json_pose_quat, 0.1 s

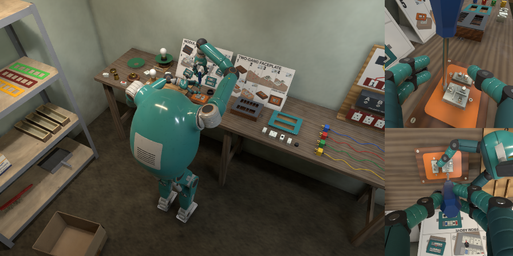R 493 64 1042, -2 2 -100, -1 100 2, 14, tips 0 -17 145, 12 13 146, -12 16 146. L 491 67 914, 37 -87 -33, -92 -39 -1, 49, tips 0 34 145, 12 -33 146, -12 -32 146. Base. Camera -874 -666 2171, 59 34 -73, 50 -87 0
{"right": {"position": [0.493, 0.064, 1.042], "rotation": [0.012, 0.006, -1.000, -0.012], "gripper": 0.014, "thumb": [0.000, -0.017, 0.145], "index": [0.012, 0.013, 0.146], "middle": [-0.012, 0.016, 0.146]}, "left": {"position": [0.491, 0.067, 0.914], "rotation": [0.316, 0.680, -0.452, 0.483], "gripper": 0.049, "thumb": [0.000, 0.034, 0.145], "index": [0.012, -0.033, 0.146], "middle": [-0.012, -0.032, 0.146]}, "base": [0.000, 0.000, 0.000]}

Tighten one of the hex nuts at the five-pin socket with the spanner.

{"right": {"position": [0.494, 0.063, 1.042], "rotation": [0.010, 0.243, -0.970, -0.008], "gripper": 0.000, "thumb": [0.000, -0.006, 0.141], "index": [0.012, 0.008, 0.144], "middle": [-0.012, 0.004, 0.141]}, "left": {"position": [0.491, 0.067, 0.915], "index": [0.012, -0.032, 0.146]}}
